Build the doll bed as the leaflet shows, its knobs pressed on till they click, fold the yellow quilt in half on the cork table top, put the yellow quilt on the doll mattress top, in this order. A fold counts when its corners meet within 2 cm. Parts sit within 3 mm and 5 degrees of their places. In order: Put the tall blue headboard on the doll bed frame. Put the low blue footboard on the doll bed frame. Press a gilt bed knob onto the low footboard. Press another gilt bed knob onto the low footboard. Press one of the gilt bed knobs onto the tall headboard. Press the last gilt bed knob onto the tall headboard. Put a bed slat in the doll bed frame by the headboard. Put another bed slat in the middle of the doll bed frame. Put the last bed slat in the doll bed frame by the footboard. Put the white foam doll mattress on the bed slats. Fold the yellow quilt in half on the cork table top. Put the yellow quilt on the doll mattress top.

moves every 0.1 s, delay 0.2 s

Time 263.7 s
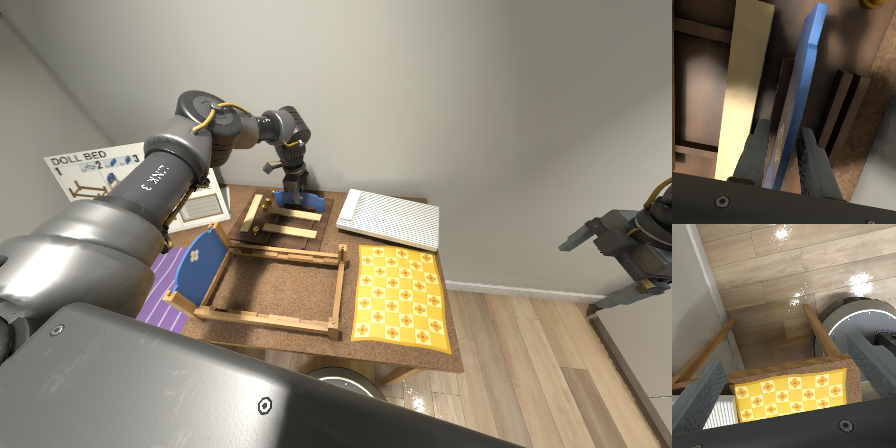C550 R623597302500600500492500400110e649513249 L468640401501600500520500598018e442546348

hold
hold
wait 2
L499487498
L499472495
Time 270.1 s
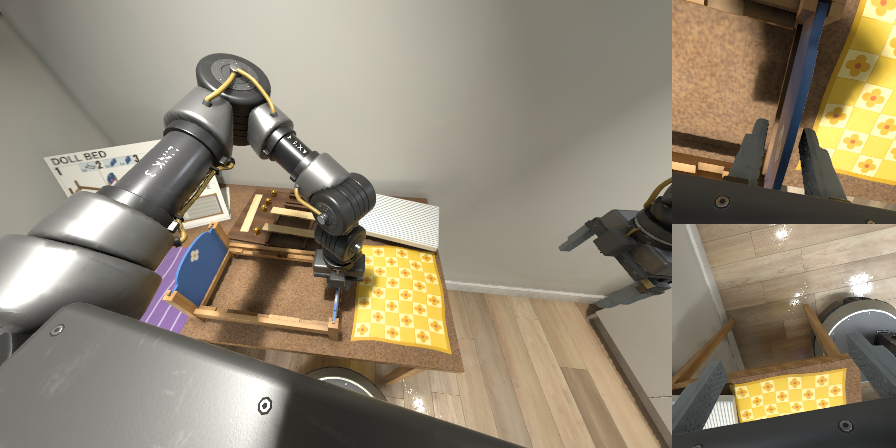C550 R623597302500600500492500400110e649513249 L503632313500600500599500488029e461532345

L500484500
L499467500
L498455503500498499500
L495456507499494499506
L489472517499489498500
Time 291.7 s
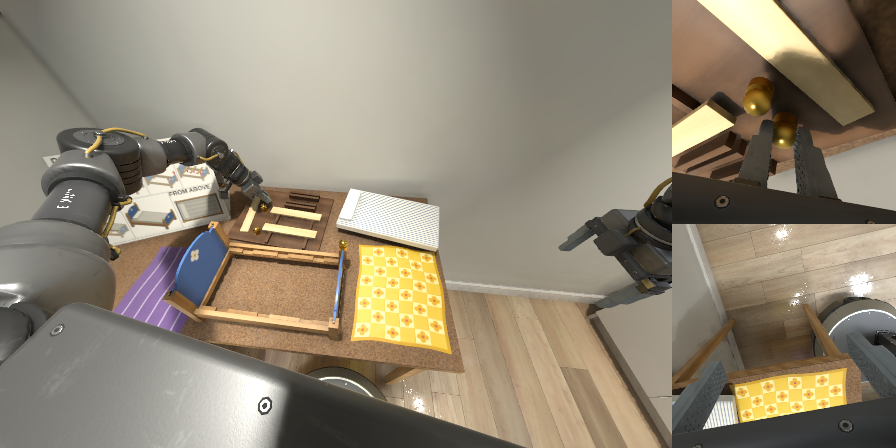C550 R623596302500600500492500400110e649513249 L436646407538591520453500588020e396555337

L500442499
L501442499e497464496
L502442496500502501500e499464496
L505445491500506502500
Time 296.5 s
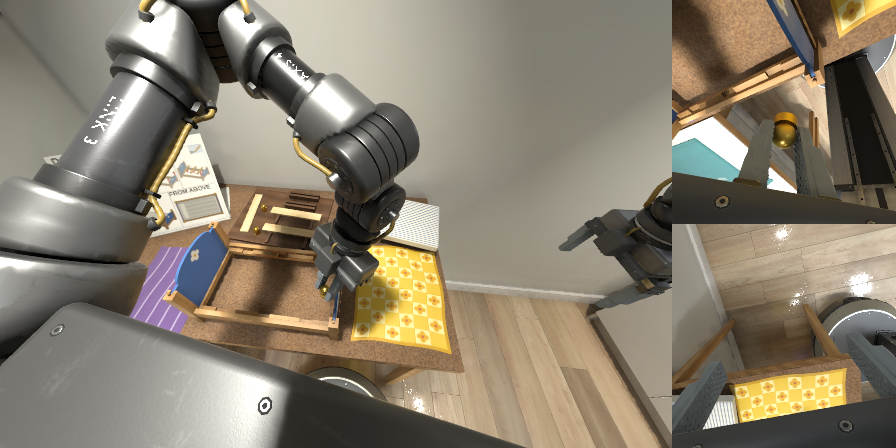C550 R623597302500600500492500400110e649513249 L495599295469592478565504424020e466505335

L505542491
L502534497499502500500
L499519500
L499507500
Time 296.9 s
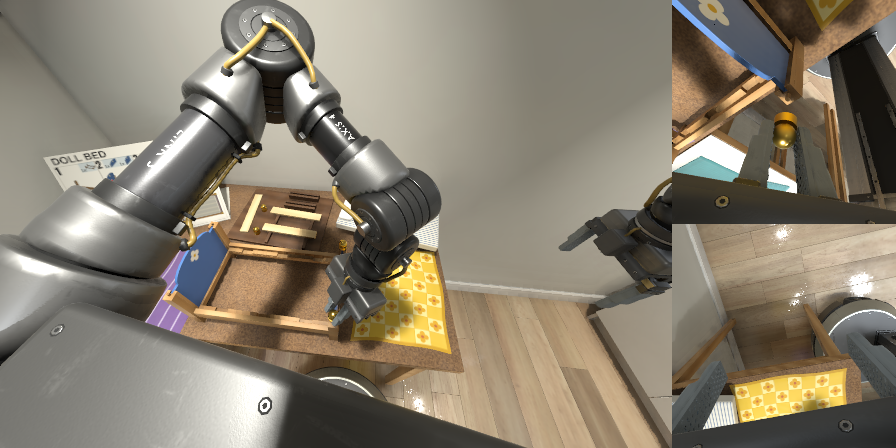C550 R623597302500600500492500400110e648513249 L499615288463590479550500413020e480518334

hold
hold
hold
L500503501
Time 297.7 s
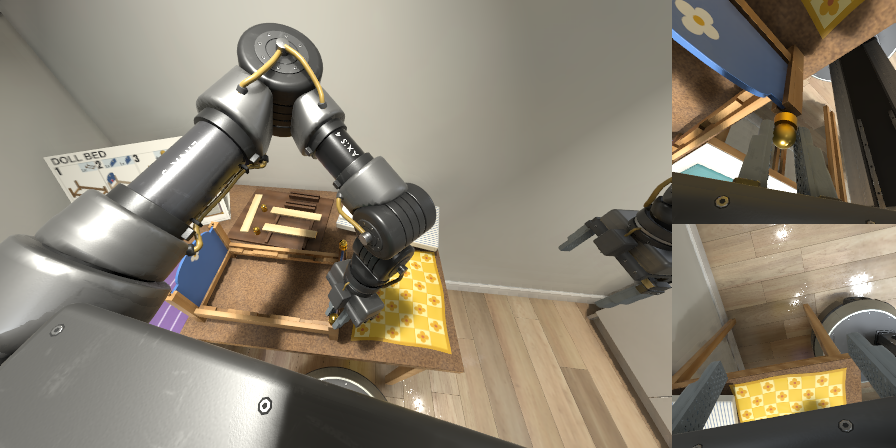C550 R623596302500600500492500400110e649513249 L499620288463590479550500413020e483523335

L500501500
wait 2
L500504500
L500507500
L500509500
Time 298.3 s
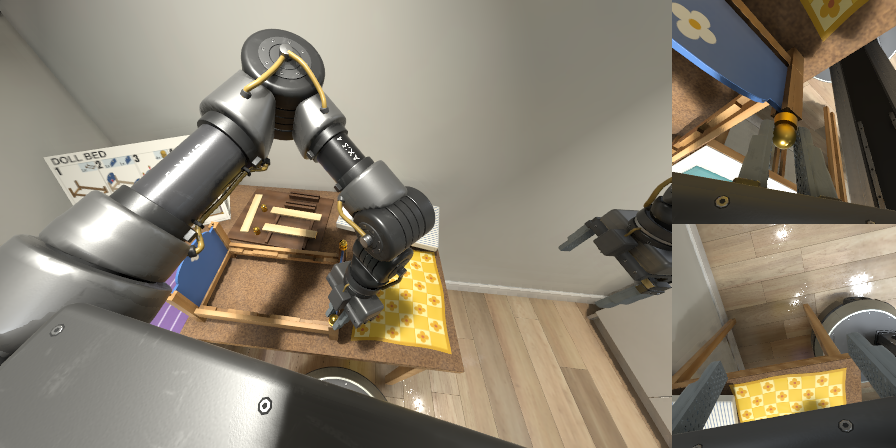C550 R623596302500600500492500400110e649513249 L499621288463591479550500413020e483524335

L500511500
L500511500
hold
hold
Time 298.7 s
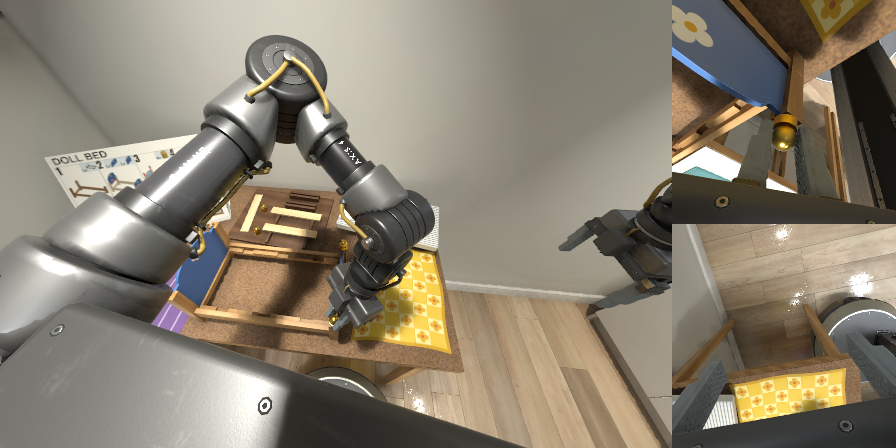C550 R623597303500600500492500400110e649513250 L499623289463590479550500413021e484526335

L500503500
L500498500
L500497500
hold
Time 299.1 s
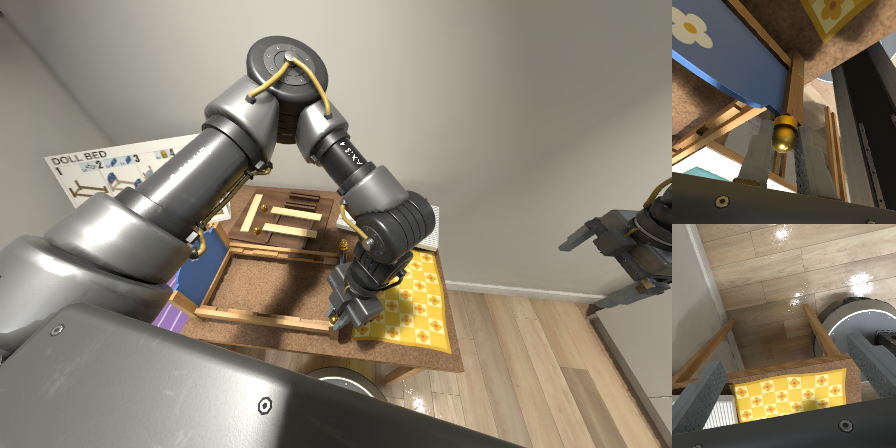C550 R623597302500600500492500400110e649513250 L499623288463590479550500413020e484526335

hold
hold
hold
hold
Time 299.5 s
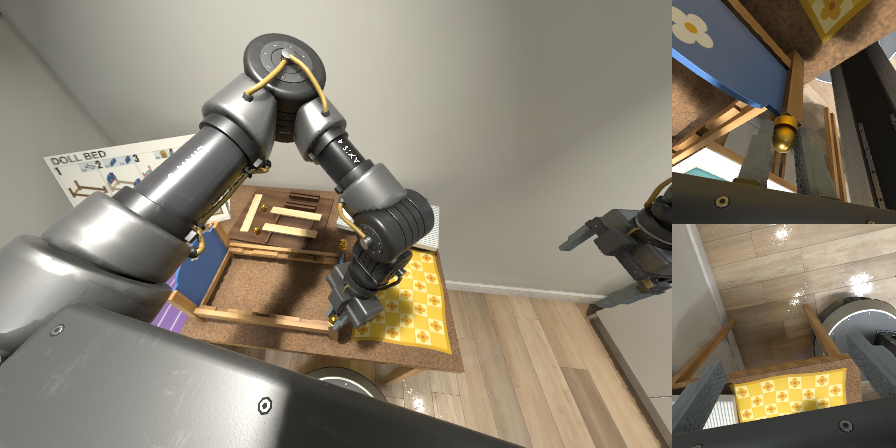C550 R623596302500600500492500400110e649513249 L499622288463591479550500413020e483525335

L500501499
L500502499500500500516
hold
hold
hold
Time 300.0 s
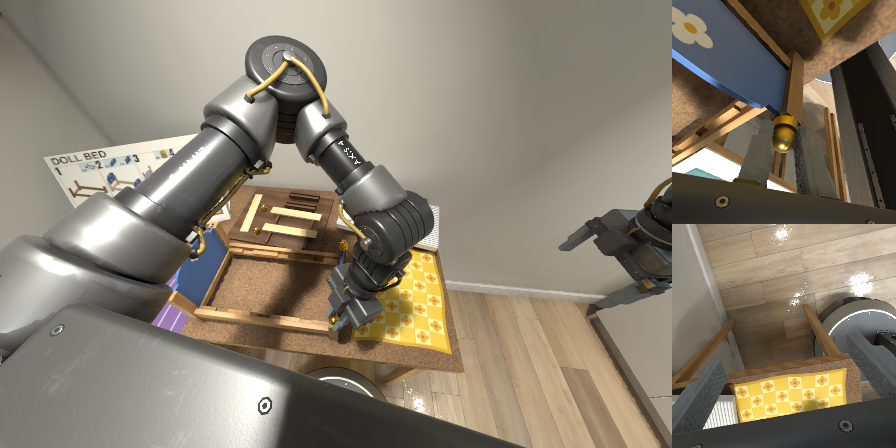C550 R623596302500600500492500400110e649513249 L499623288463591479550500413020e483526335

hold
hold
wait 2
L498485503500499500500e494483498
L495471508501497500500e484472500
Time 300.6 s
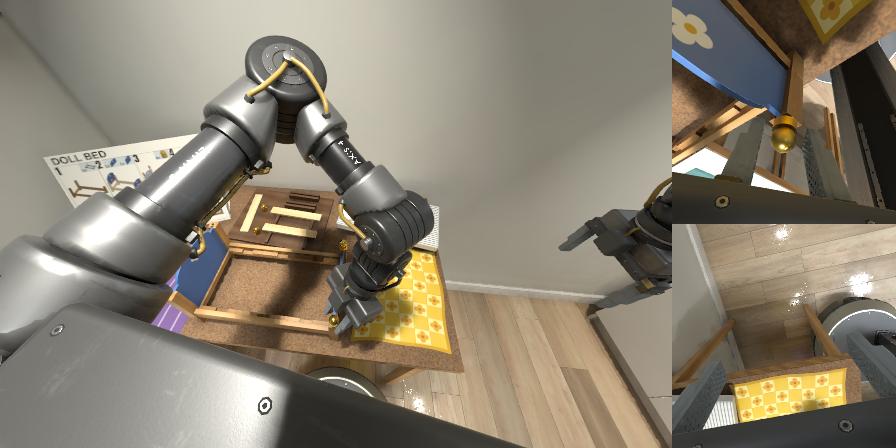C550 R623596302500600500492500400110e649513249 L499623288463591479550500413036e483526335

L486474522503491499500e466475508
L477487536504485498500
L471496545505482498500
L470500547506482499500
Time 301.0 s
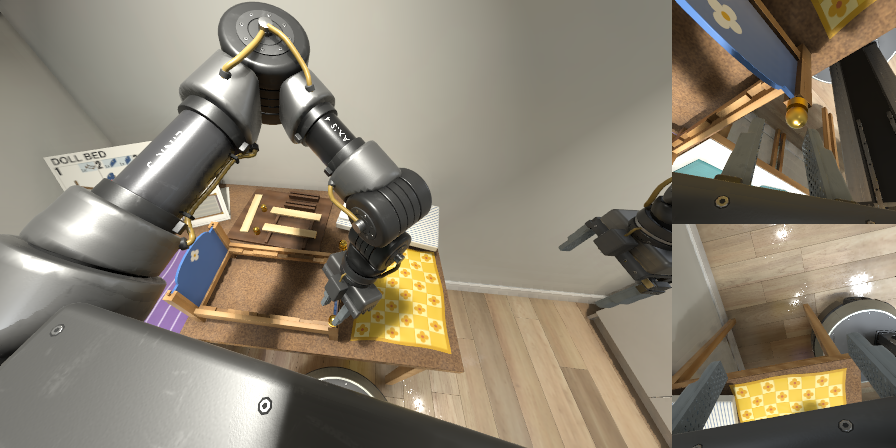C550 R623596303500600500492500400110e648513250 L497615292465591479555502416036e476518336

L471501546506481499500
L472500545506481499500
L472500546506482499500
L471500547506482499500e456496500
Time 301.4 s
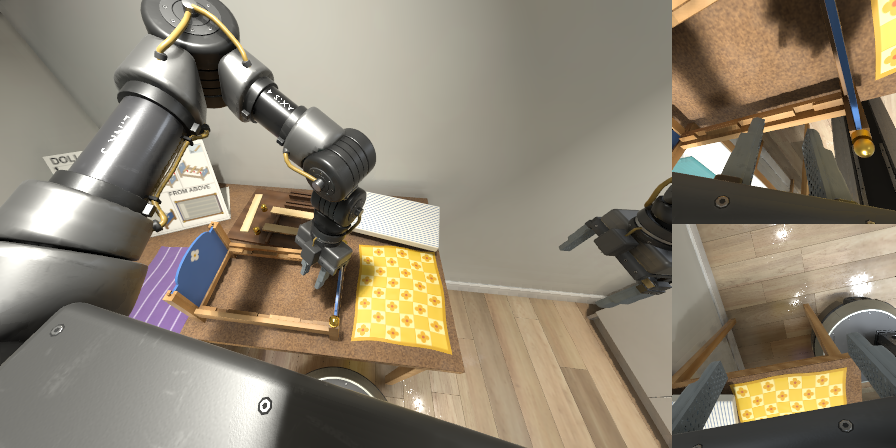C550 R623596302500600500492500400110e649513249 L486614311473594478575505434036e454516342

L471501547506481498500
L471501547506482498500
L471500547506482499500
L471500547507481499500
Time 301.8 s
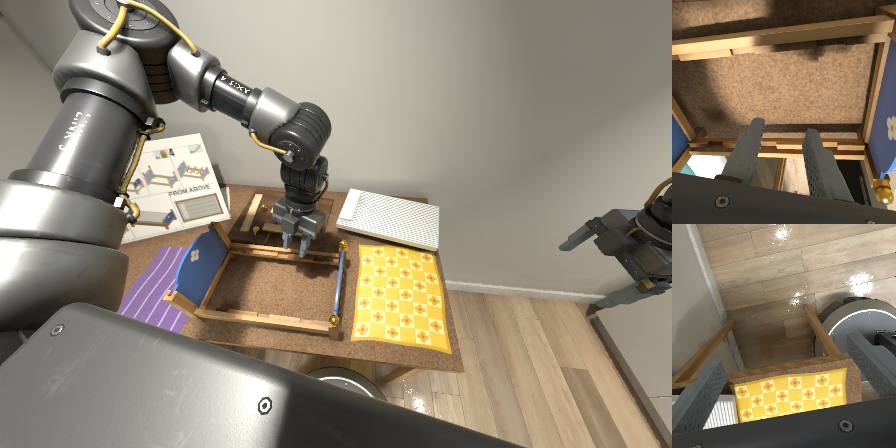C550 R623596302500600500492500400110e649513249 L474614330481596479590508457036e434515343

L472500547507481499500
L472500547506482499500
L472500547506482498500
L471501547506481498500e483503496
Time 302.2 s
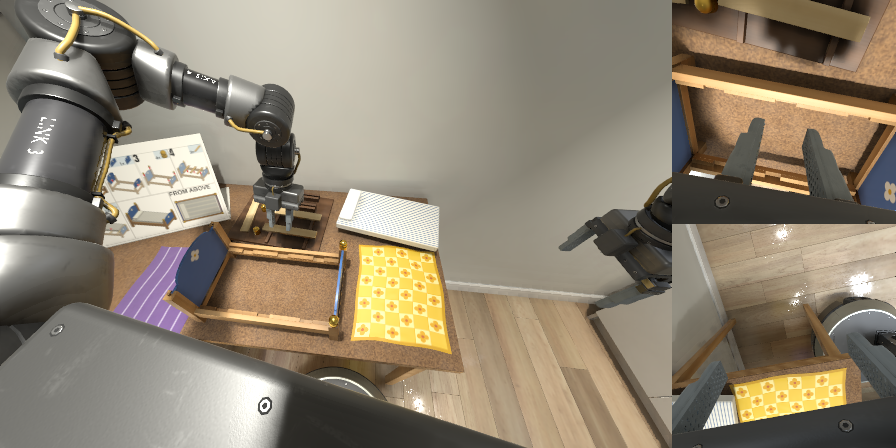C550 R623596302500600500492500400110e649513249 L462614350488598483598509483036e419517341

L471501547507481499500
L471500548507482499500
L473500547506482499500
L473502547506482499500
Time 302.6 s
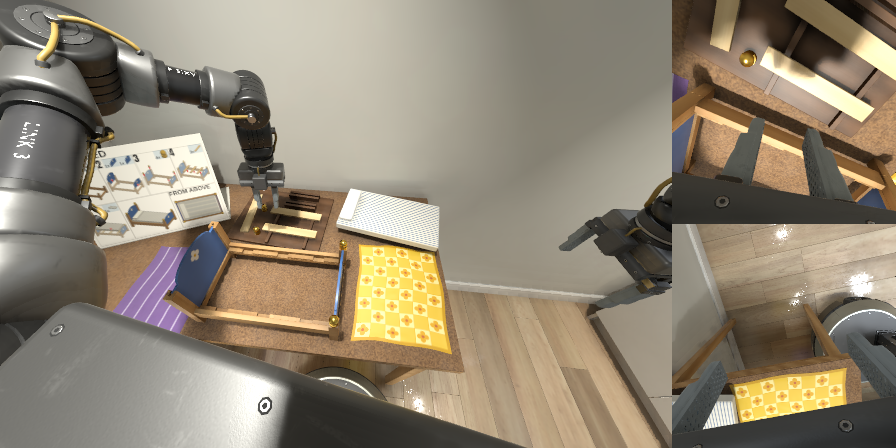C550 R623596302500600500492500400110e649513249 L450614369495599489599506511036e412518340

L473510546506482499500e500522506
L475522542506484499500
L482538530505489499500
L491547518503494499500e503539507
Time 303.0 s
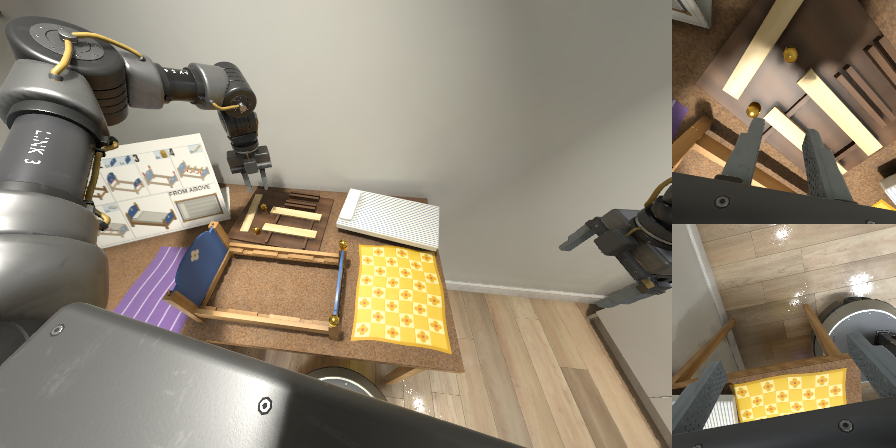C550 R623596302500600500492500400110e649513249 L440615386498600495594503533036e411524341

L497544507
L501534502501499500500
L502520499
hold
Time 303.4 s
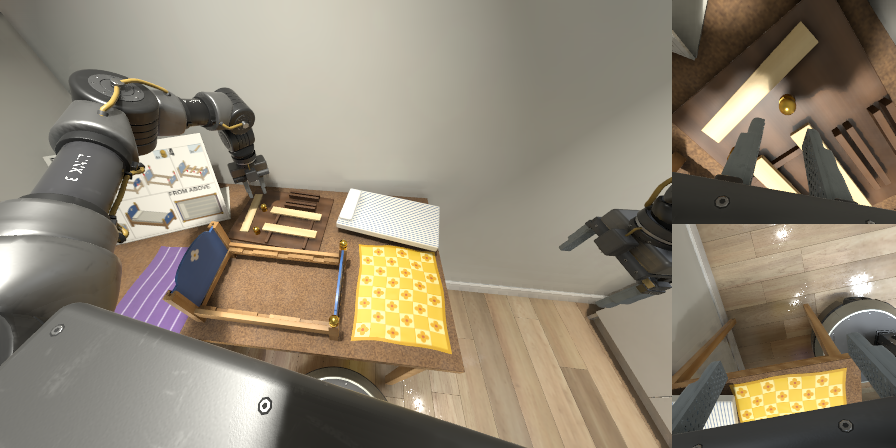C550 R623596302500600500492500400110e649513249 L432632397500600499588500547036e413538344

hold
hold
hold
L502511502
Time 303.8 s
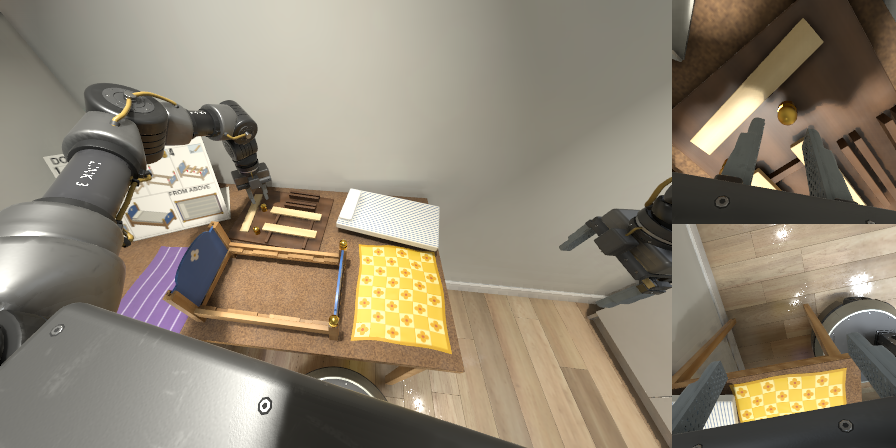C550 R623596302500600500492500400110e649513249 L433637397500600500588500547036e413542344

L503522503
L502527502
L501523501
L500514500
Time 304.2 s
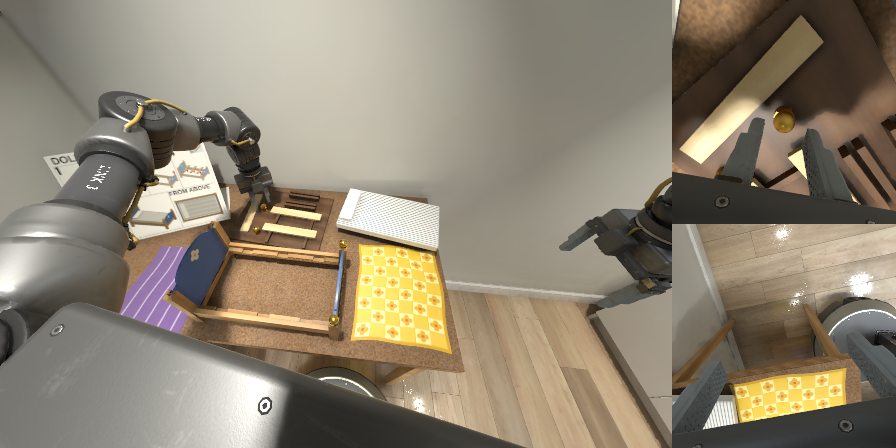C550 R623596302500600500492500400110e649513249 L434643398500600500588500547036e415545345

hold
hold
L500499500500500500464
hold
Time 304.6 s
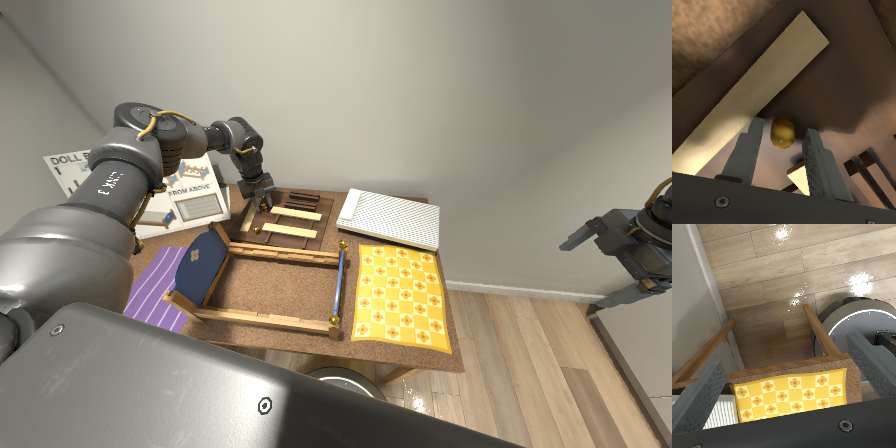C550 R623596302500600500492500400110e649513249 L434648398500600500588500547036e417549345

hold
hold
hold
hold
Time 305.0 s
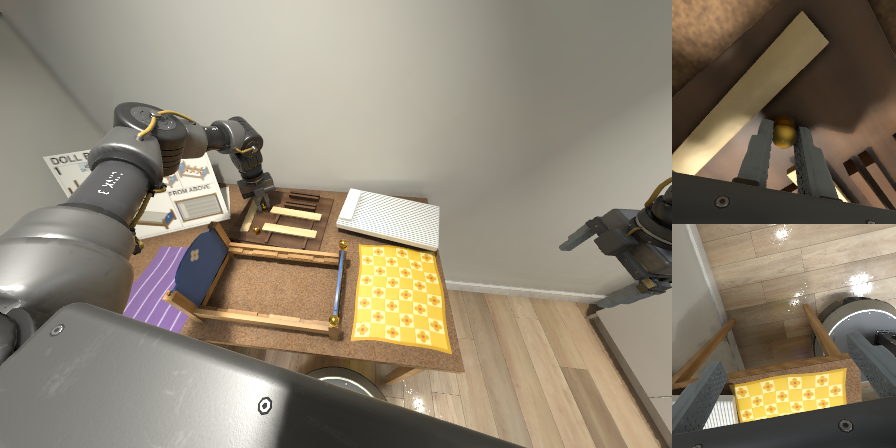C550 R623596302500600500492500400110e649513249 L434648398500600500588500547020e416549345

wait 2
L500485500
L500470499
L499456497
L498451493
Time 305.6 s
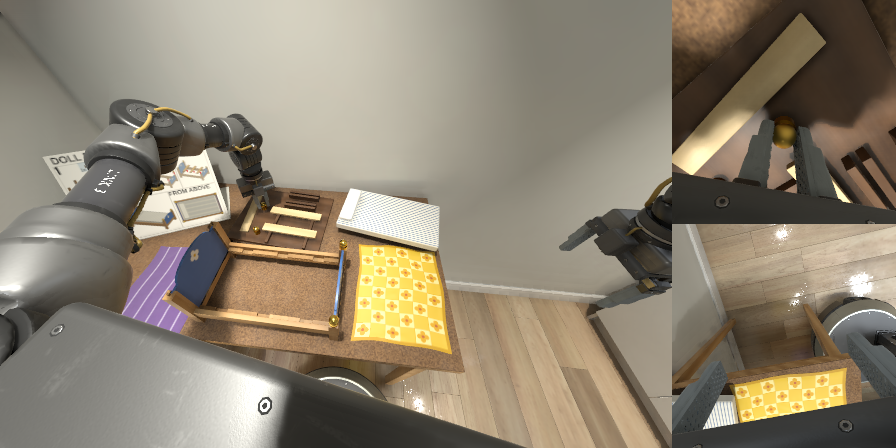C550 R623596302500600500492500400110e649513249 L434644398500600500588500547020e416548345

L495451485
L491456475
L487466465
L485473458e458478476
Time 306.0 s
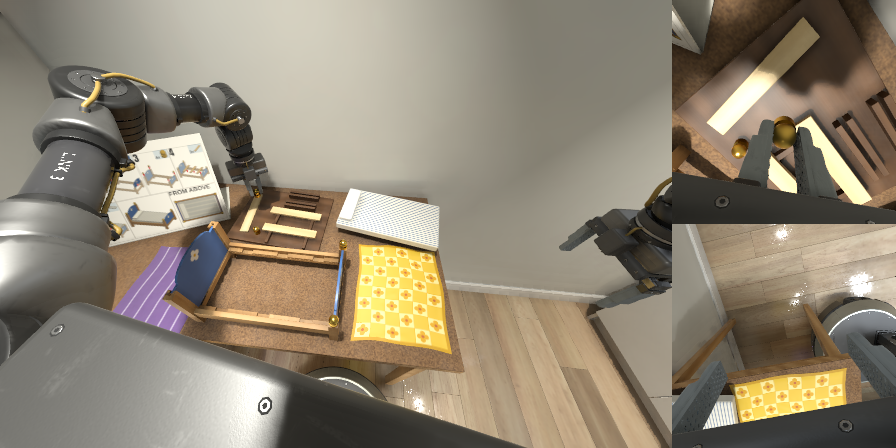C550 R623596302500600500492500400110e649513249 L433627395500600501588500547020e409535342

L483478454
L484480452
L484482452
L483482452e466488470
